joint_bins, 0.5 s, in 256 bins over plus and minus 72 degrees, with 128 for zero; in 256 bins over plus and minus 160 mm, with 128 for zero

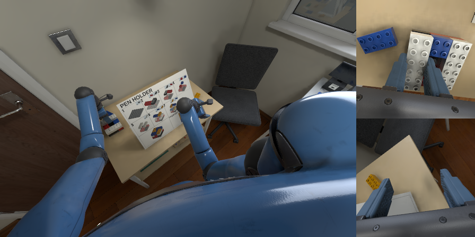R joints -4 4 117 135 104 82, 478 -345 115, 19 -68 -71, -96 1 -27, 80. L joints 0 40 63 3 -102 107, 664 206 60, 1 -5 -100, -96 -28 0, 30. Torso joints 596. Base. Camera 95 -26 748, 50 -20 -84, -37 -93 0

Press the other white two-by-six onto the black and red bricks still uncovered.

128 128 128 128 128 128 218 128 128 123 128 133 128 0 128 128 128 128
